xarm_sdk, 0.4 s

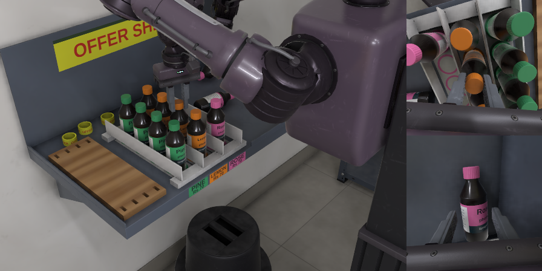R 710 -293 65, 26 1 -97, 96 6 26, 56. L 482 85 134, 0 1 -100, 33 94 1, 26. Base. Camera -314 784 743, 59 -58 -56, -71 -70 -2
right.set_servo_cartesian([710.5, -292.8, 65.1, 165.2, 0.1, 93.5])
right.set_gripper_position(432)
left.set_servo_cartesian([482.3, 85.4, 134.3, 179.7, -0.4, 160.5])
left.set_gripper_position(203)
base.move(0.0, 0.0, 0.0)

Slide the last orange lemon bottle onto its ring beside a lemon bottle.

right.set_servo_cartesian([721.0, -300.7, 31.4, 164.9, -0.2, 93.1])
right.set_gripper_position(339)
left.set_servo_cartesian([482.9, 85.3, 131.2, 180.1, -0.3, 161.0])
left.set_gripper_position(326)
base.move(0.1, -0.2, 0.0)
